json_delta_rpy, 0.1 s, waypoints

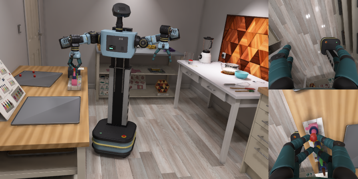R 510 -233 1010, 0 0 -100, 11 -99 0, 13, tips 19 -14 131, 19 15 130, -19 7 128, -19 -6 128. L 388 420 1123, 0 0 -100, 0 -100 0, 112, tips 19 66 131, 19 -66 131, -19 -66 131, -19 66 131. Base. Camera 2159 450 1482, -94 -12 -33, -15 99 7

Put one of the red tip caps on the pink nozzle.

{"right": {"position": {"x": -1.1, "y": -1.7, "z": -6.2}, "grip": 0.00, "thumb": {"thumb_x": 0.0, "thumb_y": 6.5, "thumb_z": -2.8}, "index": {"index_x": 0.0, "index_y": -11.2, "index_z": -4.8}, "middle": {"middle_x": 0.0, "middle_y": -4.2, "middle_z": -2.0}, "ring": {"ring_x": 0.0, "ring_y": 4.2, "ring_z": -2.0}}, "left": {"position": {"x": 0.1, "y": 0.1, "z": -0.1}, "rotation": {"roll": 0.0, "pitch": -0.1, "yaw": 0.0}}, "base": {"forward": 0.0, "left": -0.1, "turn_left": 0.0}}
